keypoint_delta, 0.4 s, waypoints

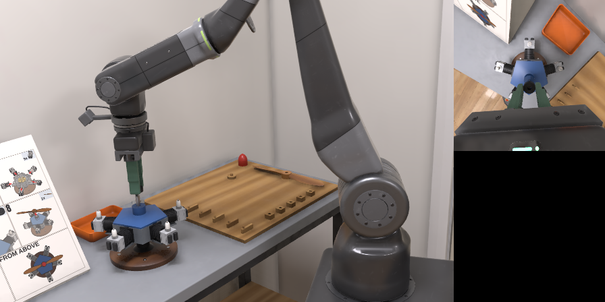R -211 447 1093, -1 100 0, 3 0 100, 25. Base. Camera 1424, -2 33 94, 100 6 0

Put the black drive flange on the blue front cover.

R499524501503500522501500474 B500500500
